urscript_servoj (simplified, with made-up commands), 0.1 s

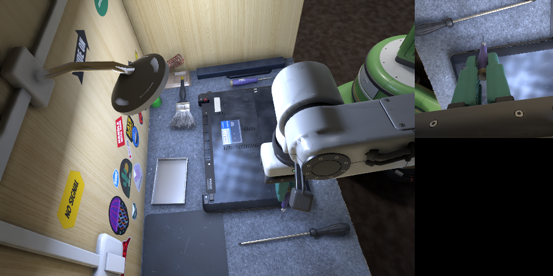R joints -28 93 101 78 -86 -81 85, 891 -91 868, 11 11 -99, 70 -71 0, 13. Torso joints 343. Camera 1089 -46 1353, -34 -42 -84, -65 75 -11
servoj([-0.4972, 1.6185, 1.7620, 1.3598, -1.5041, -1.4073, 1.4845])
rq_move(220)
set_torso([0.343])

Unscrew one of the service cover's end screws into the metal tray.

servoj([-0.5047, 1.6361, 1.7281, 1.3478, -1.5429, -1.4474, 1.7605])
rq_move(245)
